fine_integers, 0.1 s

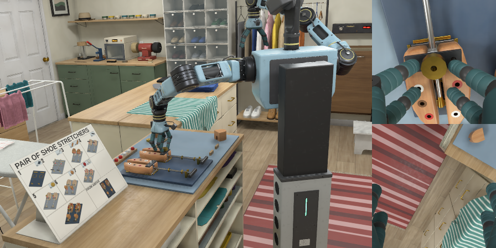R 469 62 1375, 0 0 -100, 0 100 0, 112, tips 19 -66 131, 19 66 131, -19 66 131, -19 -66 131. L 149 587 962, 0 0 -100, -80 60 0, 31, tips 18 23 131, 19 -24 131, -19 -24 131, -19 24 131. Base. Camera -1503 590 1605, 95 -7 -31, -9 -99 -5
46855,6213,137488,1,-31407,24,11170,1860,-6585,13116,1857,6570,13121,-1857,6570,13121,-1857,-6570,13121,14917,58733,96204,-14096,28030,-11,3059,1825,2325,13110,1857,-2353,13128,-1857,-2378,13088,-1857,2352,13115,0,0,0

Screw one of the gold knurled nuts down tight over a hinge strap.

46865,6218,137495,6,-31417,35,11170,1860,-6583,13117,1857,6567,13123,-1857,6567,13123,-1857,-6567,13123,13961,59094,96259,-21766,22580,-21,2197,1825,1925,13010,1857,-1653,12928,-1857,-1778,12988,-1857,1652,12915,-8,-4,-4
